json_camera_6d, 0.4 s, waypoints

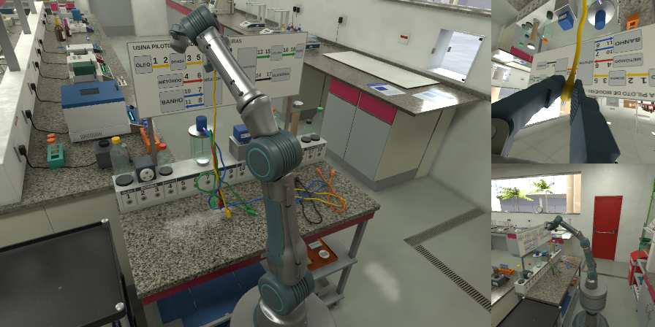R -98 -353 1034, 7 -3 100, -96 -27 6, 16. Base. Camera 962, 4 -83 -55
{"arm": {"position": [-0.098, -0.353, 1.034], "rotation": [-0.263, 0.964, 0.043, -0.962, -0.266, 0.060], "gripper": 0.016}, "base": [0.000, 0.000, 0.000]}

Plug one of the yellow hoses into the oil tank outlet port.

{"arm": {"position": [-0.181, -0.230, 1.013], "rotation": [-0.090, 0.949, -0.301, -0.979, -0.139, -0.146], "gripper": 0.000}, "base": [0.000, 0.000, 0.000]}
